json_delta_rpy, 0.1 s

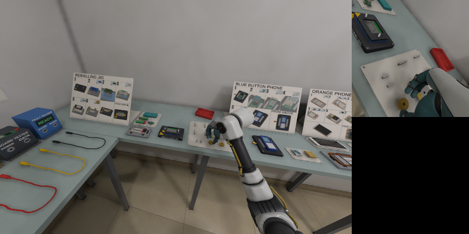R 551 -383 35, 0 0 -100, 100 -3 0, 31, tips 15 24 124, 24 70 126, 6 70 125, -9 40 66, -21 39 60. Base. Camera 170 -33 461, 80 -29 -53, -31 -95 5

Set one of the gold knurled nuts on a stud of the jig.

{"arm": {"position": {"x": 0.1, "y": 0.1, "z": -1.5}, "grip": 0.33}}
